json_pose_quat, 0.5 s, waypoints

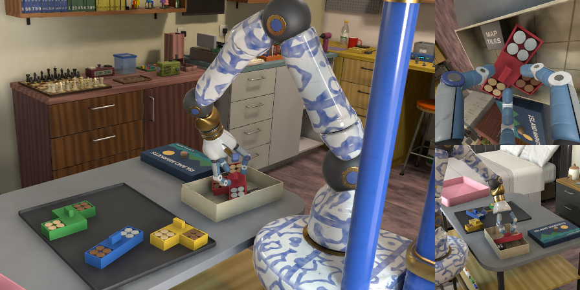R 419 -45 938, -6 -50 -86, 75 55 -37, 43, tips 0 -29 146, 26 15 146, -25 15 146. Base. Camera -387 919 1468, 63 -70 -34, -73 -68 5
{"arm": {"position": [0.419, -0.045, 0.938], "rotation": [0.080, 0.404, 0.877, -0.248], "gripper": 0.043, "thumb": [0.000, -0.029, 0.146], "index": [0.026, 0.015, 0.146], "middle": [-0.025, 0.015, 0.146]}, "base": [0.000, 0.000, 0.000]}

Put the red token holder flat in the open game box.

{"arm": {"position": [0.420, -0.049, 0.929], "rotation": [0.082, 0.404, 0.877, -0.247], "gripper": 0.044, "index": [0.025, 0.015, 0.146], "middle": [-0.025, 0.015, 0.147]}}
